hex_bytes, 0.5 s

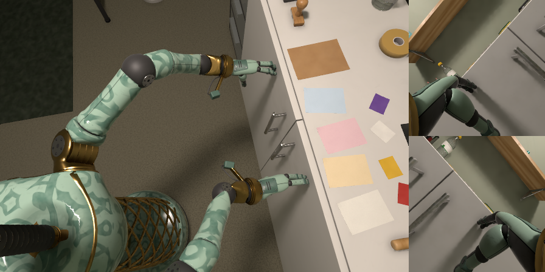R 172 739 107, 49 87 7, 86 -50 14, 81, tips 13 -10 103, 18 90 104, 4 90 105. L 121 738 431, 49 87 7, -86 50 -12, 81, tips 13 10 103, 18 -89 104, 3 -89 105. Camera 1472, -6 95 32, 100 6 0

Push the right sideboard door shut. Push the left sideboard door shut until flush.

8014384E57FC8027FC0008008008007EF7E380F8027F4804808BCE4DF8057FD7FC00080080080080080080080E819803
